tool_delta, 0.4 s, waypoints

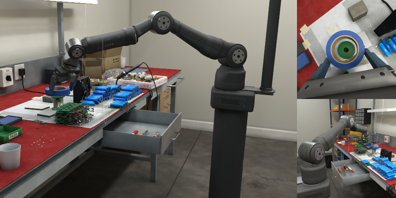R -393 350 1562, -37 88 29, 61 0 79, 105. Camera 568, 1 24 97, 100 -2 0

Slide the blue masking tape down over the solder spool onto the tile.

R479500540500500500490
